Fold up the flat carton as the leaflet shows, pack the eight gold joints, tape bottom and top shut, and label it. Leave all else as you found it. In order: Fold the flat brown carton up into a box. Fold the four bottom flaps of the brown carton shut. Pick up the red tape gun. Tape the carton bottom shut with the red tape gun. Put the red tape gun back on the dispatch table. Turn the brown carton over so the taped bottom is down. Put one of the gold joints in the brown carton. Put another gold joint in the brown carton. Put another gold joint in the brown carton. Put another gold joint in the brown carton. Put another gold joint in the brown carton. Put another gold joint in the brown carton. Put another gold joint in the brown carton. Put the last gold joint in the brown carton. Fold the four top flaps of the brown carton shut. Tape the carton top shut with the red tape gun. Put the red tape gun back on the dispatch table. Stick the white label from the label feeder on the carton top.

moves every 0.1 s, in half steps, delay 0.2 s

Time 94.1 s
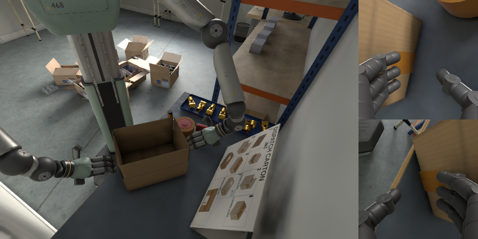C546 R430678347558571540575434508050t500466645i523534646m500534647r477533647e338582353 L522678380429570495563566541051t500535645i523467646m500467647r477467647e534565424

R511498512500496500500 L505496530500494500500 B504502487
R512498514500494500500 L506496534500494500500 B505503485
R514498514500492500500 L505498537500494500500 B505503483
R517498515500492500500 L508498541498492501500 B506503481
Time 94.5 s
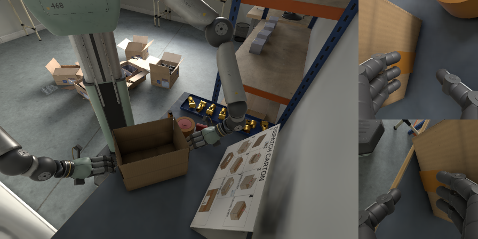C546 R430678347558571541575434508050t500466645i523534646m500534647r477533647e338583354 L523678380429571495563566541051t500535645i523467646m500467647r477467647e538564424

R518498517500492500500 L507498543500492500500 B506503480
R518498519500492500500 L507498546500492500500 B506504479
R518500519500492500500 L507498546500492500500 B506504478
R519498518499492498500 L510498551500490500500 B507504478
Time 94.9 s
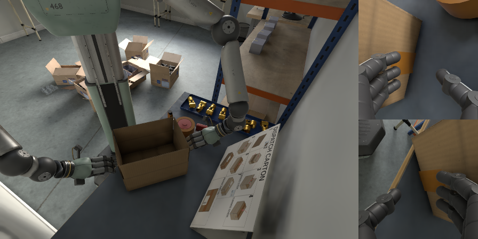C546 R430678347558571541575434507050t500466645i523534646m500534647r477533647e339583355 L522678380429571495563566541051t500535645i523467646m500467647r477467647e544562424

R519498518499490498500 L508496548500490500500e520484542 B507504478
R519498518500490500500 L507498550500492500500 B507504477
R519498518500492500500 L509498547498492501500 B507504477
R517500518500492500500e527494490 L509498547500490500500 B507504478
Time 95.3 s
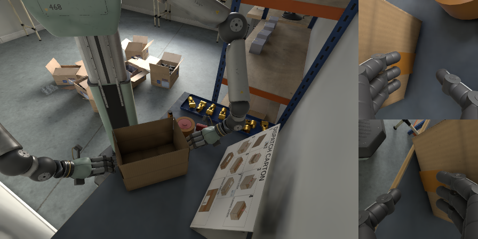C546 R430678347558570541575434508050t500466645i523534646m500534647r477533647e340583357 L522678380429571496563566541051t500535645i523467646m500467647r477467647e549559422

R518498519500492500500 L507496546500492500500 B507504479
R515498516500492500500 L506498542500492500500 B506503481
R515498516500492500500 L505498537499492498500 B505503483
R513498513500494500500 L504498536500494500500 B504503484
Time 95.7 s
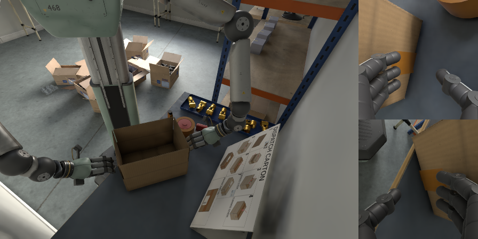C546 R430678347558571541575434508050t500466645i523534646m500533647r477533647e341583357 L522678380429571495563566541051t500535645i523467646m500467647r477467647e552556419

R511498512500496500500 L505496530500496500500 B504503486
R508498512500496500500 L504498524500496500500 B504502489
R507498510500496500500 L503498519500496500500 B503501491
R503498505 L500498514 B502501494
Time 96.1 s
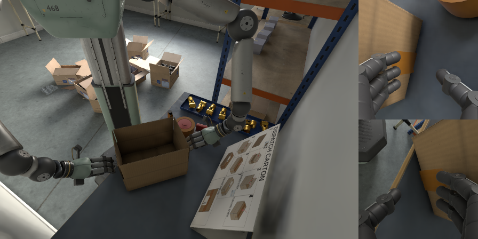C546 R430678347558571540575434507050t500466645i523534646m500534647r477533647e342583358 L522678380429571496563566541051t500535645i523467646m500467647r477467647e554555417

R501498504 L499498510 B501501496
hold
hold
hold
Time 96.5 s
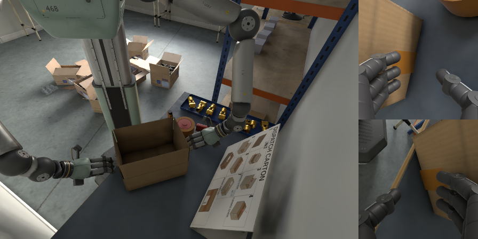C546 R430678347558571540575434507050t500466645i523534646m500533647r477533647e341583358 L522678380429571496564566541051t500535645i523467646m500467647r477467647e555554416

hold
R487490516506506484500 L539486522494510487500
R473480532512514468500 L579474543489522476500
R466476539515516461500 L592466552488526472500
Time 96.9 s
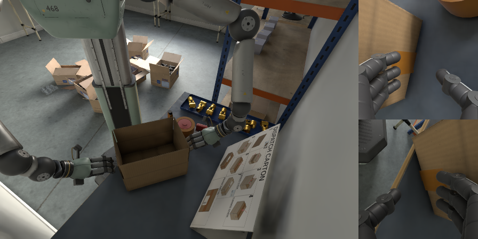C546 R428677349565565540570429502050t500466645i523534646m500533647r477533647e339584360 L529677383434575498570562535051t500535645i523467646m500467647r477467647e556552417

R467474541514516460500 L593468553490528471500
R471476539514516460500 L595470552490528471500
R471478536515516461500 L593472549491530472500
R473478535515516461500 L593472549494530473500
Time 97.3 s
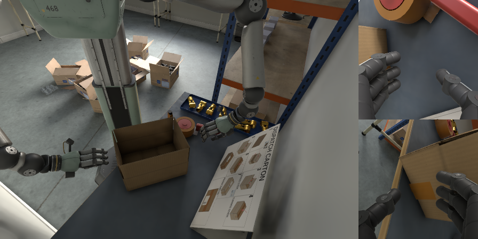C546 R422671357585538537545412486050t500466645i523533646m500533647r477533647e324589372 L550670395452588503587547514051t500535645i523467646m500467647r477467647e559541425

R471478539517516460500 L594472551497530473500
R471476539517514460500 L591470550497530473500
R472478538515514461500 L591470550497532473500
R473478539516514458500 L594470551500532474500
